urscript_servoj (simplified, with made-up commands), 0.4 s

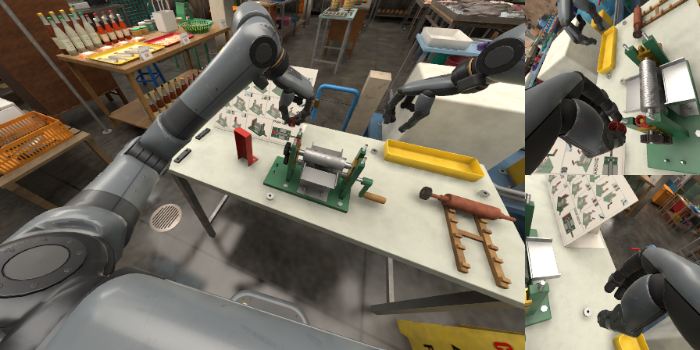R joints 120 84 -111 107 114 -45 3, 612 -231 1040, 0 -1 -100, 82 58 0, 26, tips 17 26 124, 25 68 125, 6 68 124, -13 40 66. L joints 57 40 -26 112 73 -91 -6, 562 44 1039, 13 6 -99, -35 94 1, 12, tips 17 -32 124, 25 -61 125, 6 -61 124, -14 -43 57. Torso joints 561. Base. Head 14 50. Camera 125 19 1311, 62 16 -77, 25 -97 0
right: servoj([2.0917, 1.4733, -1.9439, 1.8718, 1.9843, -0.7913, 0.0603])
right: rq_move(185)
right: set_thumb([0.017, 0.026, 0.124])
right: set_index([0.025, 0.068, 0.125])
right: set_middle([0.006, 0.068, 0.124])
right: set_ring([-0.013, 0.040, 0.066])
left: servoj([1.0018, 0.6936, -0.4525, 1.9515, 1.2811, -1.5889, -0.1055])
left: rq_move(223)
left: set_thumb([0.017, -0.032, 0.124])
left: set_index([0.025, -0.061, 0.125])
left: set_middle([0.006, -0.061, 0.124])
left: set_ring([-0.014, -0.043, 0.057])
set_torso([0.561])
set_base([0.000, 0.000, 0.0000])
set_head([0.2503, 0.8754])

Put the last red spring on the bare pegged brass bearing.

right: set_thumb([0.017, 0.025, 0.124])
right: set_middle([0.006, 0.067, 0.124])
left: servoj([1.1789, 0.5023, -0.5571, 1.8070, 1.3409, -1.5746, -0.2083])
left: rq_move(255)
left: set_thumb([0.019, -0.044, 0.120])
left: set_index([0.024, -0.053, 0.123])
left: set_middle([0.006, -0.058, 0.123])
left: set_ring([-0.013, -0.043, 0.057])
set_base([0.000, 0.000, 0.0002])
